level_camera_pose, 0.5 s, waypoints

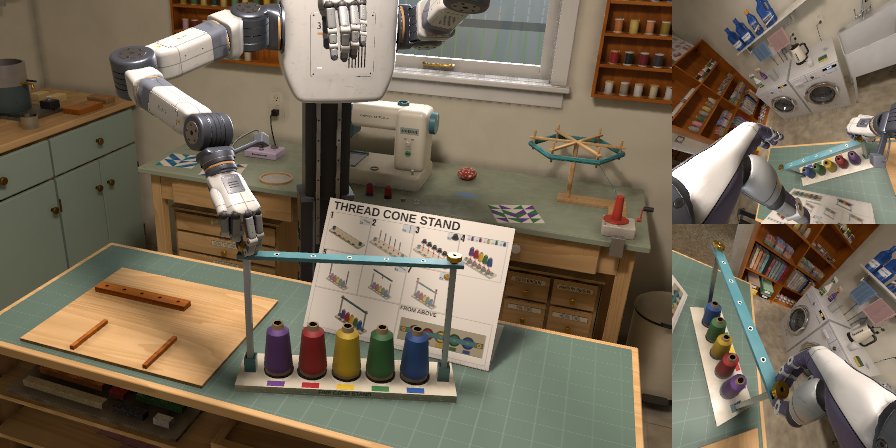R -158 549 1142, 0 100 0, 56 0 -83, 19, tips 14 30 124, 24 65 126, 6 64 125, -10 40 64, -21 39 58. L -2 205 1265, 0 100 0, -17 0 99, 96, tips 15 12 123, 21 -106 124, 4 -106 125, -13 -107 122, -28 -104 102. Base. Camera 840, 1 40 92, 100 -2 0
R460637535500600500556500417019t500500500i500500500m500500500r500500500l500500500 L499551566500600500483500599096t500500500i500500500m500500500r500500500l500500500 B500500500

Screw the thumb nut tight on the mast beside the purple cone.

R461637535500600500472500404003t504516495i499490497m499494498r500500495l500500496
